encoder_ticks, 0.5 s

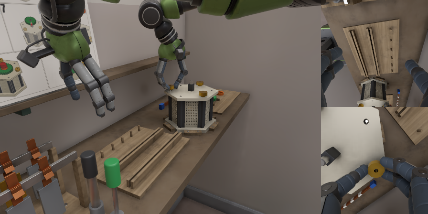R joints -35 33 42 -14 -111 -22, 506 46 141, 2 3 -100, 56 83 3, 17, tips 0 -17 145, 12 17 146, -12 17 146. L joints 36 4 94 35 -76 138, 475 402 202, -3 -21 -98, 99 -14 0, 99, tips 0 59 146, 12 -58 147, -12 -57 147. Torso joints 842. Base. Camera 102 666 351, 55 -75 -36, -81 -58 -3
1653,2426,2526,1891,788,1800,17,0,-17,145,12,17,146,-12,17,146,2454,2089,3119,2451,1187,3622,99,0,59,146,12,-58,147,-12,-57,147,842,0,0,2048

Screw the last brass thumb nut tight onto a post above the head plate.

1737,2391,2584,2342,843,2537,2,0,-7,141,12,10,143,-12,7,142,2454,2089,3121,2451,1186,3623,100,0,59,146,12,-58,147,-12,-58,147,842,0,0,2048
